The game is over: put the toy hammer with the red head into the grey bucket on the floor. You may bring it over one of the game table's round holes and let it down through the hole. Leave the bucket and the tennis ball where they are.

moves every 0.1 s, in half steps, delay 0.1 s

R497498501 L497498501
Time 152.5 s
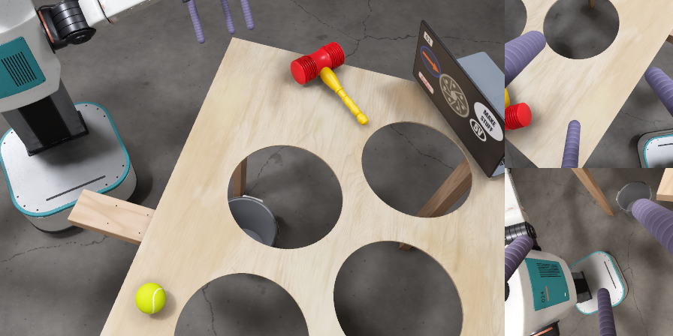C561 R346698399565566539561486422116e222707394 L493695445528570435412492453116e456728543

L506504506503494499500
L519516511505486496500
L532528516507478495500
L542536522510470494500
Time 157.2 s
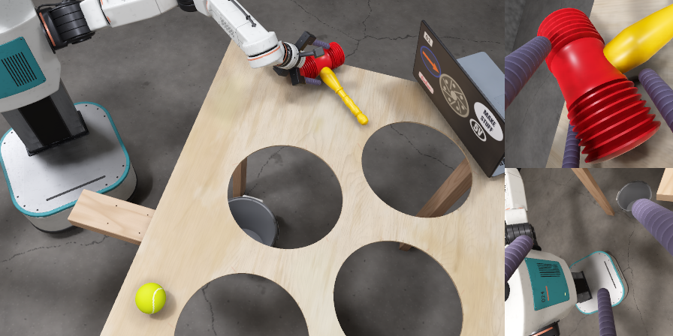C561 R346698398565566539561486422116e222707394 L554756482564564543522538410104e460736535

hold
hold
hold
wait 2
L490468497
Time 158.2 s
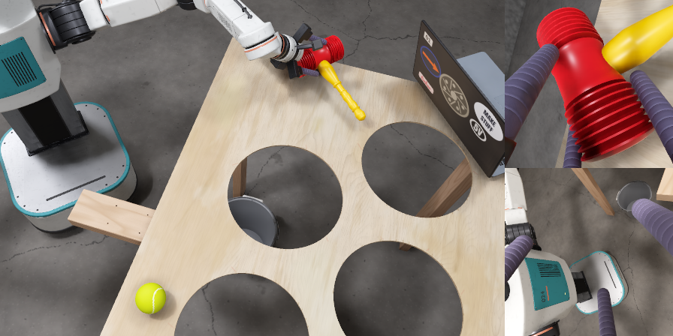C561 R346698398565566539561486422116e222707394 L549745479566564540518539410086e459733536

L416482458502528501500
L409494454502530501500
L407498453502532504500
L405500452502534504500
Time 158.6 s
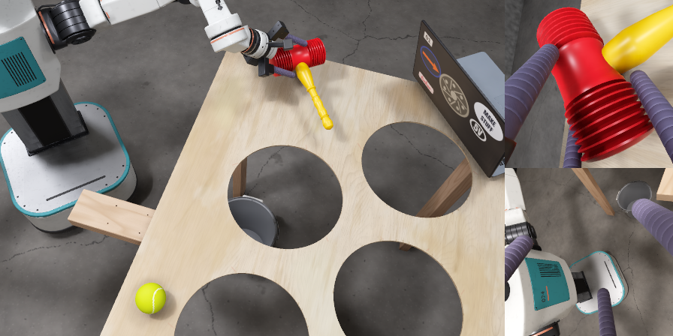C561 R346698399565566539561486422116e223707394 L531741470573563526498540408086e458735542

L405500452503532502500
L405498452503532502500
L404500451502534504500
L404500454501534503500
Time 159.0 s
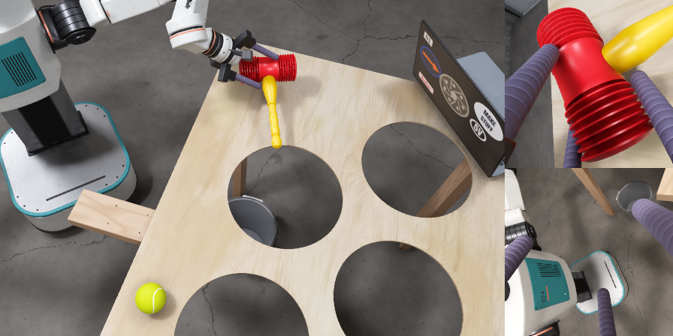C561 R346698398565566539561486422116e223707394 L511741459577563508475542413086e458737545

L404500454501534503500
L404500451503534502500
L404498451503534502500
L402500450501534503500e502490485
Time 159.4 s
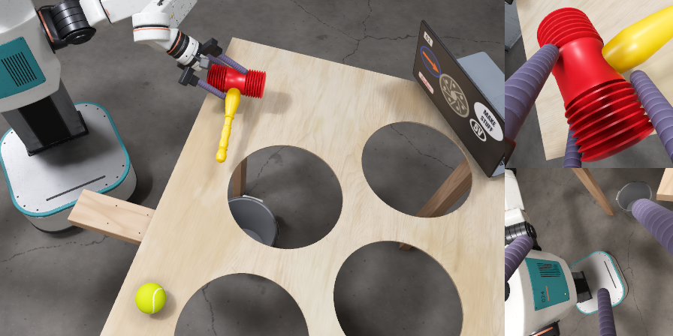C561 R346698399565566539561486422116e223707394 L490741448576564490453544424086e457735544

L401500452501534503500e503490483
L403500453502534504500e502484480
L403498453502534504500e503484479
L401500452501534503500e502482473
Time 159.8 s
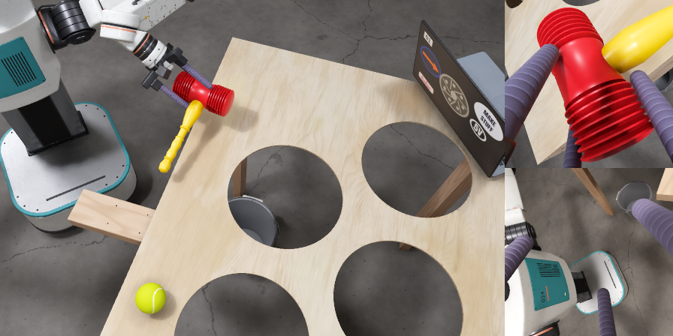C561 R346698398565566539561486422116e223707394 L469741437570565472435544439086e458732540

L401500452501534503500
L401500452503536502500
L401502452503536502500
L406508455501536503500
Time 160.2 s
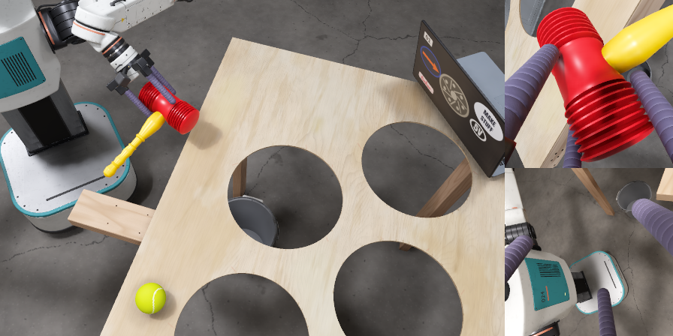C561 R346698398565566539561486422116e223707394 L448742426561567457421545459086e458726533

L413518459500536504500
L435532472501532503500
L462540485501526503500
L483526493
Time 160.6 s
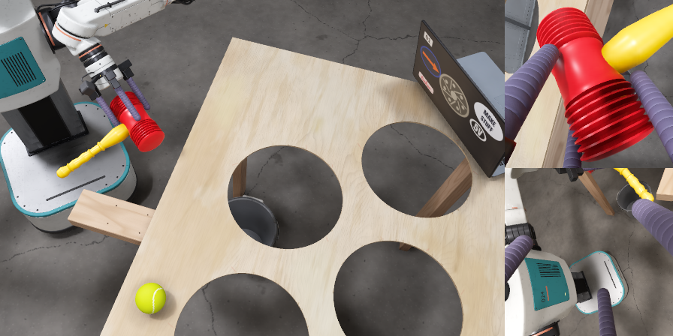C561 R346698398565566539561486422116e223707394 L431747418548568445413545480086e458727531

L494508499
hold
L499498502500502500500
hold
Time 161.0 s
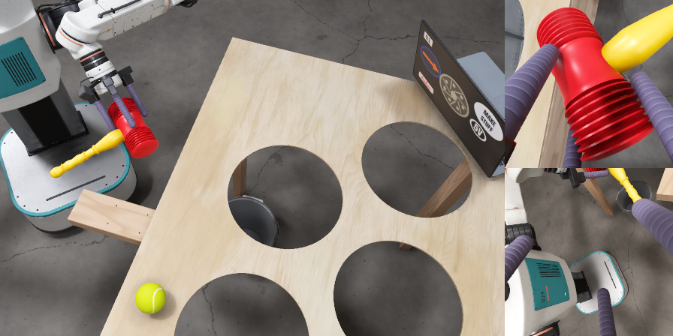C561 R346698398565566539561486422116e223707394 L430749418545568443412544483086e459728531

hold
hold
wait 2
L502498501
hold
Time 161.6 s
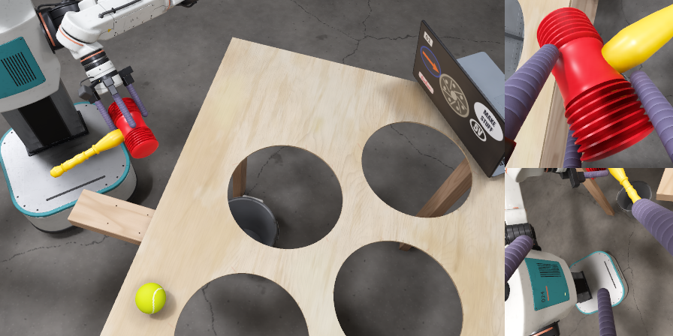C561 R346698398565566539561486422116e223707394 L431749418545568442412544484086e459728531

hold
hold
R498502503 L498500503
R498508503e501510498 L498508503e500510496
R497516501e501520498 L499516502e500520496
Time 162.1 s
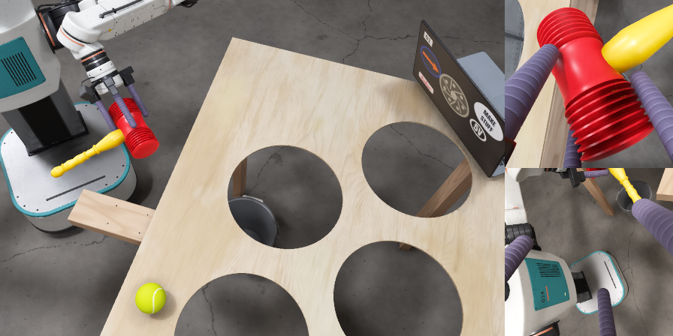C561 R346699399565566539561486422116e222707394 L431750418545568442412544484086e459730531

R498526499e503528499 L498526499e500528496
R499534502e503536499 L497534501e500534496
R498542503e501542498 L499542502e501540498
R499550502e497546498 L499548502e501544498
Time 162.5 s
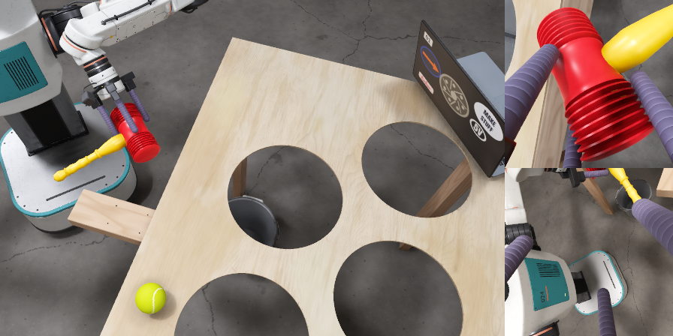C561 R346706398565566539561486422116e222715394 L431757418545568443412544484086e459737531

R499544502e499542497 L499544502e501542498
R499534502e503538499 L499534502e501536498
R499534502e503536499 L498532503e499536497
R499538502e501538498 L498536503e499538497
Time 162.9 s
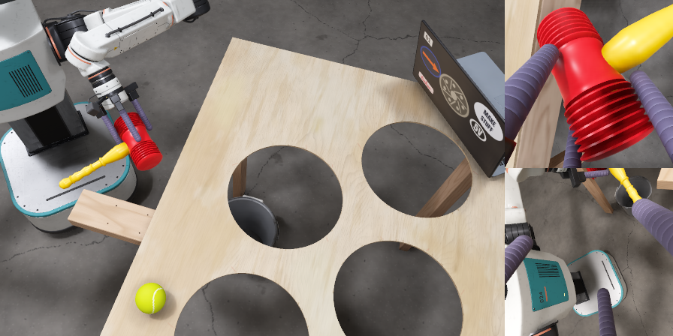C561 R346716398565565539561486422116e222724394 L431767418545568442412544484086e459746531

R497536501e501538498 L499536502e499536497
R497534501e502538501 L499534502e499536497
R498538503e503540499 L497536501e499538497
R498538503e503540499 L499536502e500540496
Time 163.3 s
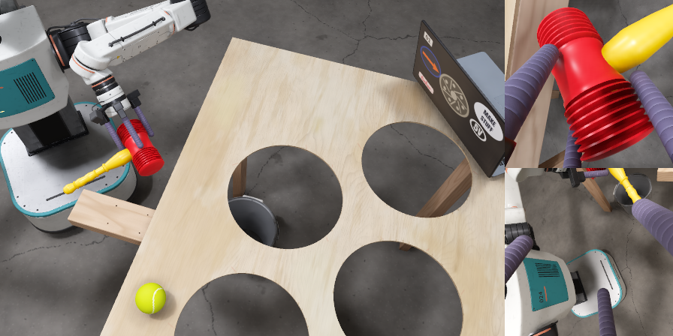C561 R346724398565566539561486422116e222733394 L431775418545568443412544484086e459755531

R499538502e501540498 L499538502e501540498
R499536502e501538498 L499538502e501538498
R499532502e503536499 L499530502e499534497
R499534502e503538499 L499532502e499536497
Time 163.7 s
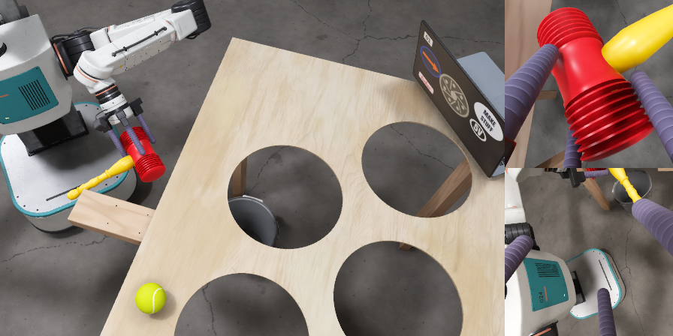C561 R346733398565565539561486422116e222741394 L431784418545568443412544484086e459763531

R499538502e501540498 L499538502e499540497
R499538502e501538498 L499538502e499538497
R499534502e502536501 L499532502e499534497
R499536502e502538501 L497534501e499536497
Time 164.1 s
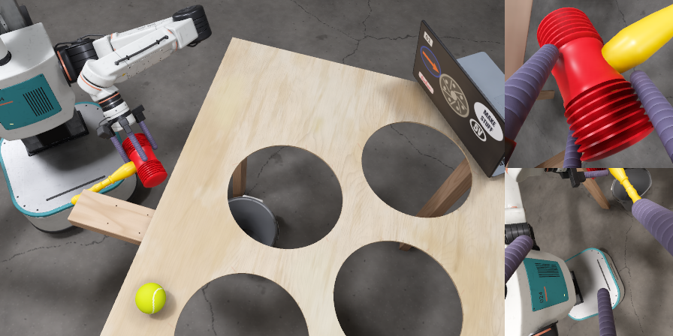C561 R346741398565566539561486422116e222750394 L431792418545568443412544484086e459772531

R499538502e501542498 L497538501e499540497
R497538501e501542498 L499538502e501542498
R497538501e501540498 L499538502e501540498
R499536502e501538498 L499536502e501538498
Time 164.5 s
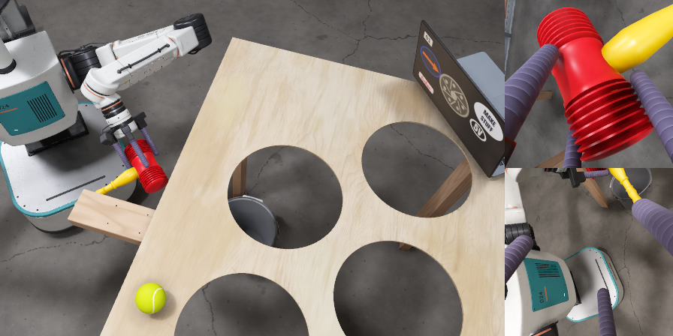C561 R346750398565566539561486422116e222759394 L431801418545568442412544484086e459781531

R499534502e503536499 L499534502e499536497
R499530502e504534500 L499528502e499536497
R499520502e506530501 L499518502e499530497
R499510502e504518500 L499510502e499516497
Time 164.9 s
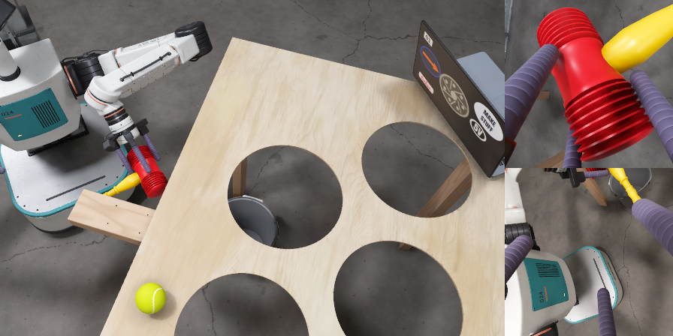C561 R346758398565566539561486422116e222766394 L431809418545568442412544484086e459788531

hold
hold
hold
hold
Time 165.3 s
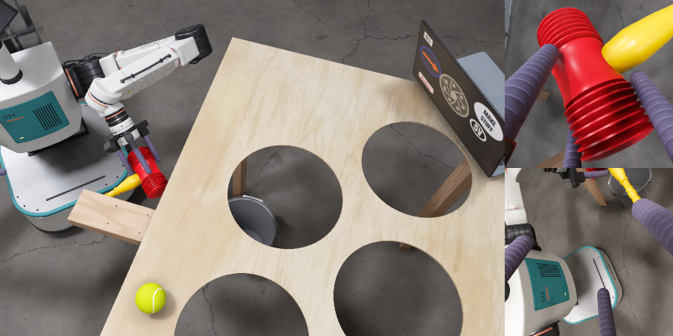C561 R346758398565566539561486422116e223767394 L431809418545568443412544484086e459789531

hold
L523522504508500493500
L548548509517502487500
L565566512523504484500
L574572513528506479500
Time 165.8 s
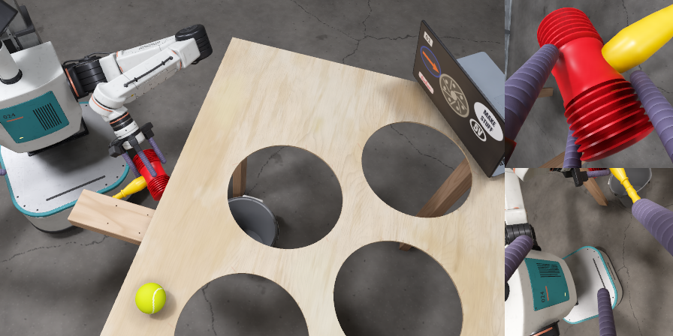C561 R346758398565566539561486422116e223767394 L438817419548570448415551489086e460792533

L580574514529506478500
L580574514529504478500
L580574514528504479500
L581572512528504479500
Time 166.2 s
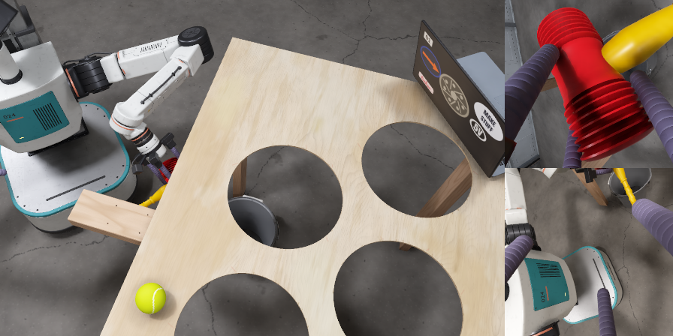C561 R346758398565566539561486422116e223767394 L456834422558572462424564506086e460797534

L582570513528506479500
L584568512528506479500
L587564509525504480500
L588562507525504480500e506514482
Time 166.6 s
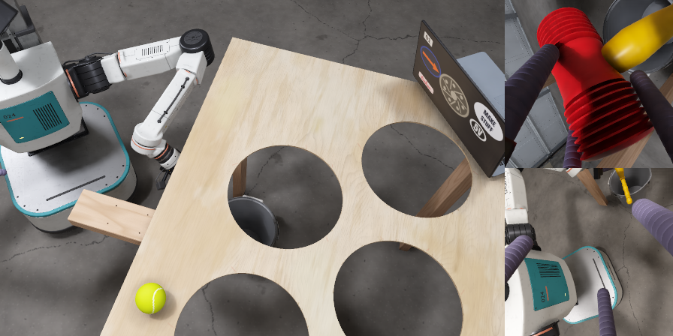C561 R346758398565566539561486422116e223767394 L475850424567570475435572524086e461799533

L589558506523506481500
L592552505522504483500
L598542502518504485500
L600536498513504489500
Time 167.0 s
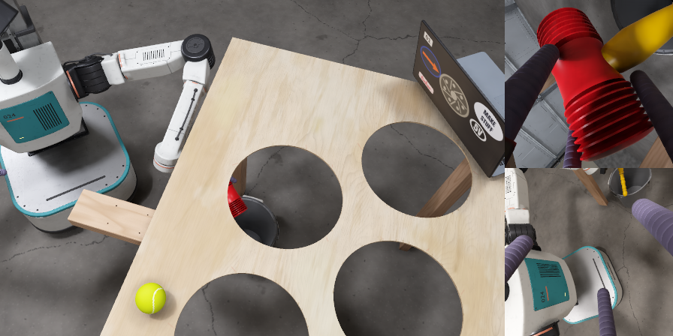C561 R346758398565566539561486422116e223767394 L495863425575564485445574539086e462802529

L595542495511502490500
L584554495509502492500
L560570496506502494500
L536582498502502497500
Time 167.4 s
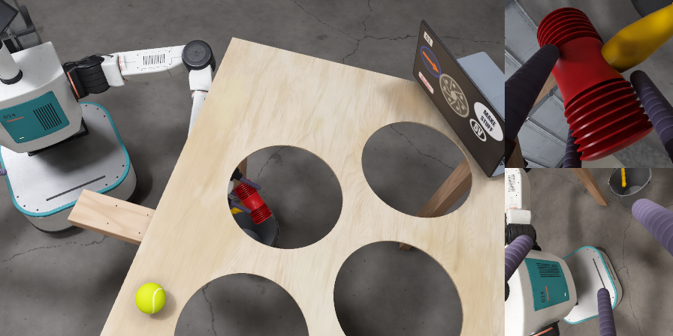C561 R346759398565566539561486422116e222767394 L515875425579560490450573546086e463804523

L514590499e505530468
L501590498
L496584500
L494570499
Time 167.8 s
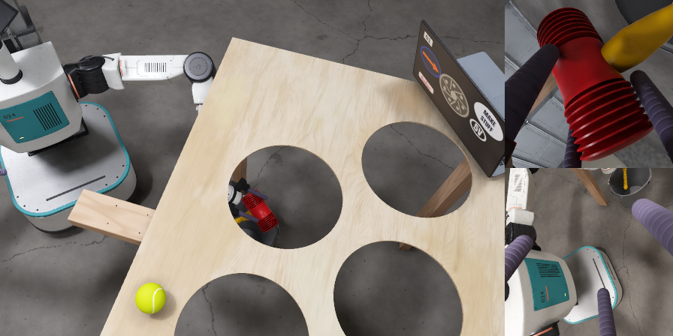C561 R346758398565566539561486422116e222767394 L519895425580559490451574547086e464810516

L496538500
L497508501
R496498502 L497496501
hold
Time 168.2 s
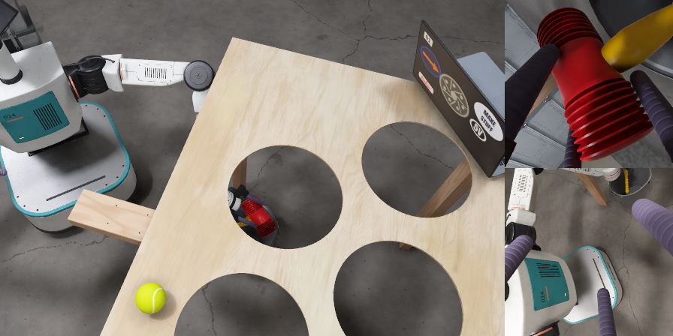C561 R346758398565566539561486422116e222767394 L518903425580559489451574547086e464811514

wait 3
L500496500
hold
L498496499
hold
hold
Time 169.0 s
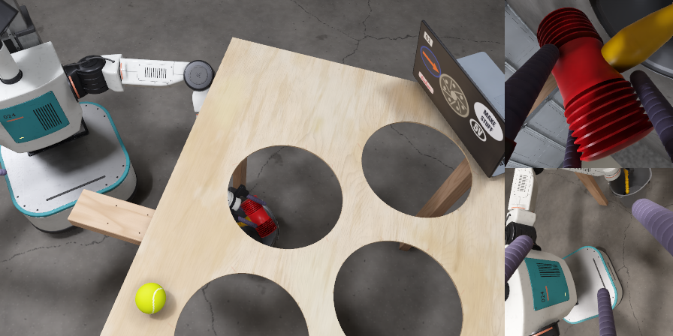C561 R346759399565566539561486422116e222767394 L518903424580559489451574547086e464811514

L495522501
L489548503
L485562503501502498500
L486564501
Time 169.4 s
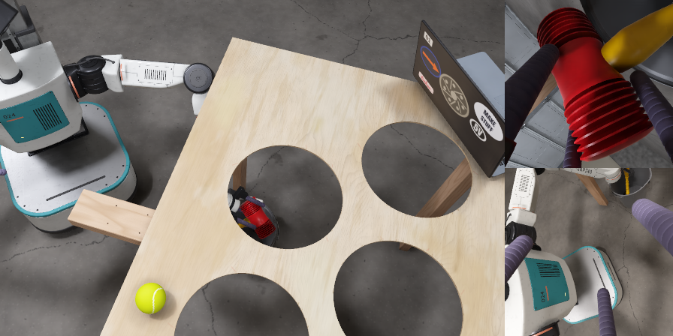C561 R346759398565566539561486422116e222767394 L517910425580559490452574547086e464814509

L487562502
L492554502e496532475
L495548501e496530479
L499546502e496528484
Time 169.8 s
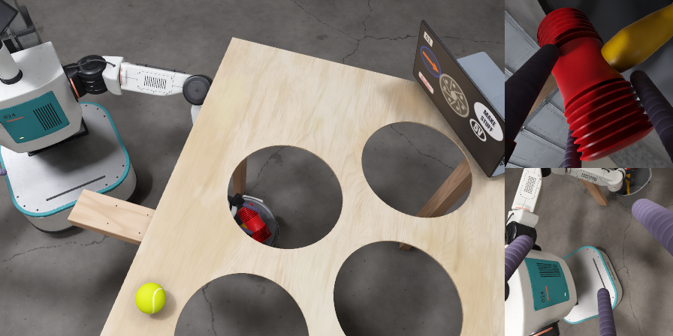C561 R346759399565566539561486422116e222766394 L515924425580559490452574548086e463821504

L499540502e496524484
L499534502
L498518499
hold
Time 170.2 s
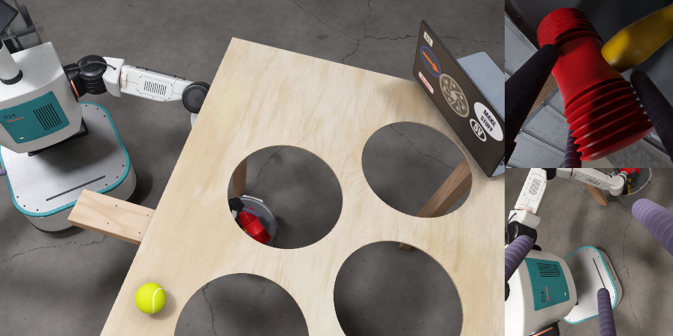C561 R346759398565566539561486422116e222767394 L515933425580559489452574548086e462825500

hold
hold
L501496503500500500530
hold
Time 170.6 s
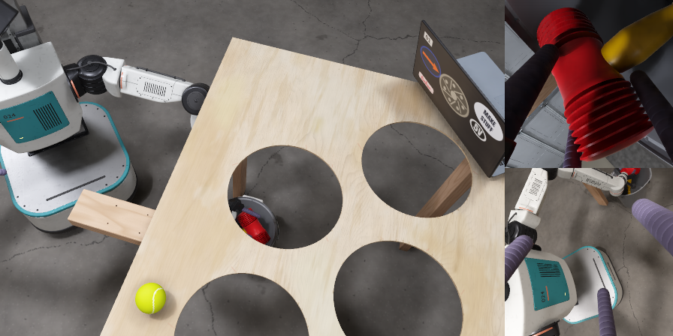C561 R346759399565566539561486422116e222767394 L515933425580559489452574548086e462825501

L500498500
L498498499
hold
hold
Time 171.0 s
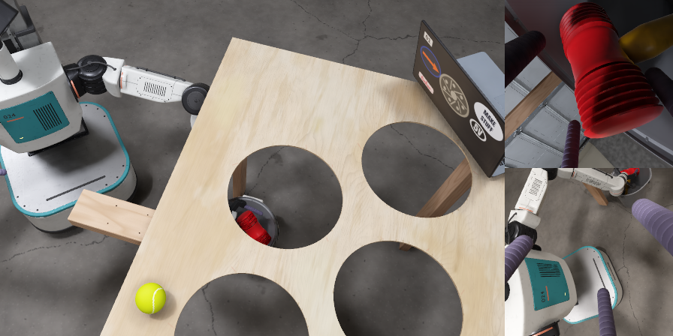C561 R346759398565566539561486422116e222767394 L514933425580559489452574548116e462825500

L492490502
L476476505
L465464505
L460458505
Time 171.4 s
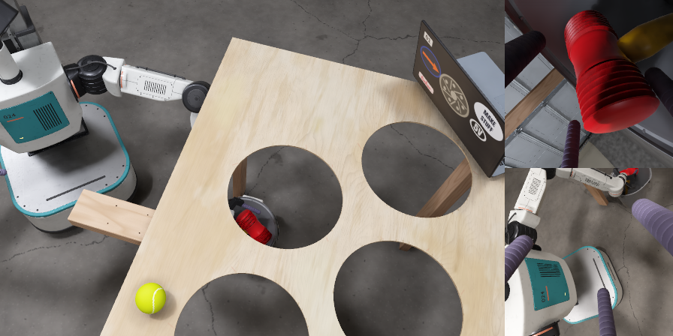C561 R346759399565566539561486422116e222767394 L510929426580559489452574548116e463822503

L459446506
L457430507
L455416506
L455412506
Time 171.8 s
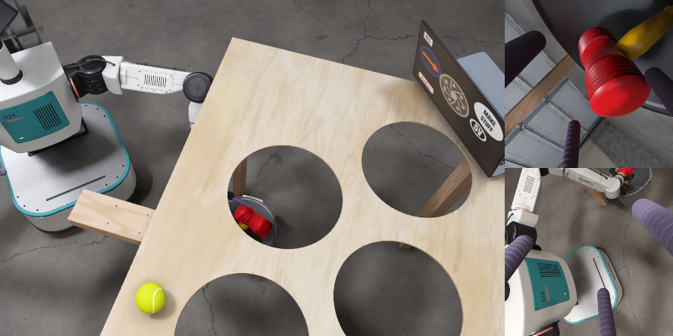C561 R346759399565566539561486422116e222767394 L500914427580559488452574548116e464814509

L457418507e501468526
L462430506e500478523
L475452504
L490478501
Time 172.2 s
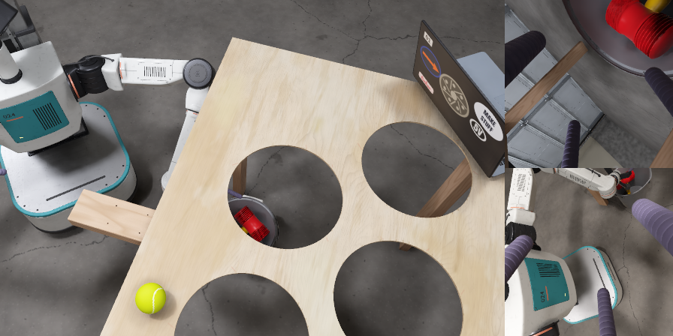C561 R346759399565566539561486422116e222767394 L492900428580559489452574548116e464809515

hold
hold
hold
L499498502
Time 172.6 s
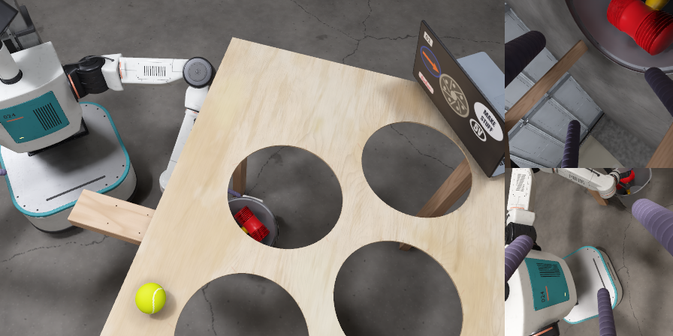C561 R346759398565566539561486422116e222767394 L492899428580559489452573548116e464808514

hold
L499498502
hold
hold
